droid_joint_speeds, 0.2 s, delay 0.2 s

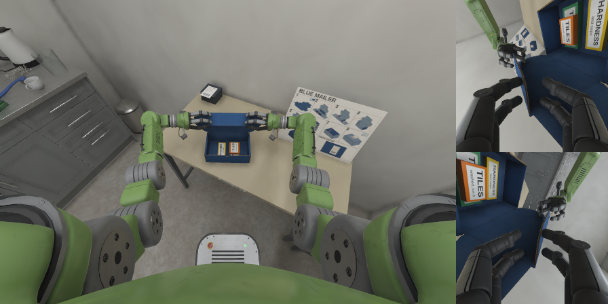R joints 16 23 29 36 113 -110 -78, 649 -102 1008, 25 94 -23, -31 30 90, 32, tips 18 -24 146, 18 23 147, -18 24 147, -18 -22 146. L joints 15 25 29 32 113 -111 -80, 653 96 1009, 22 -95 -22, 32 29 -90, 31, tips 18 24 146, 18 -23 146, -18 -24 147, -18 22 146. Torso joints 754. Base. Head 0 57. Camera 103 0 1586, 54 0 -84, 0 -100 0

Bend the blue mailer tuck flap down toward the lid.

[0.09, 0.46, -0.02, -0.08, -0.16, -0.75, -0.24, 0.79, 0.000, 0.000, 0.000, 0.000, 0.007, 0.000, 0.000, 0.000, 0.000, 0.000, 0.000, 0.000, 0.08, 0.46, -0.02, -0.06, -0.22, -0.72, -0.22, 0.78, 0.000, 0.000, 0.000, 0.000, -0.005, 0.001, 0.000, 0.000, 0.000, 0.000, 0.000, 0.000, 0.000, 0.000, 0.000, 0.00, 0.00, 0.00]
